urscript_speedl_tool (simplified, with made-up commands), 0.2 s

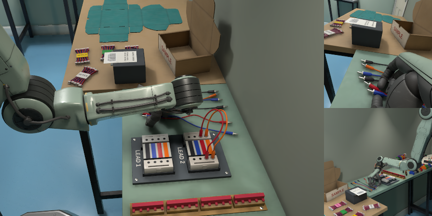R -33 634 722, -41 91 7, 16 0 99, 6, tips 22 38 128, 24 75 131, 8 52 89, -13 48 80. Base. Camera 633, 0 64 77, 100 -1 0

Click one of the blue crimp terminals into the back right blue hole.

speedl(in_tool([-0.004, 0.000, 0.010, 0.01, -0.04, -0.04]), a=5)
rq_move(242)
set_thumb([0.000, 0.000, 0.000])
set_index([0.000, 0.000, 0.000])
set_middle([0.000, 0.000, 0.000])
set_ring([0.000, 0.000, 0.000])
set_base([0.000, 0.000, 0.00])
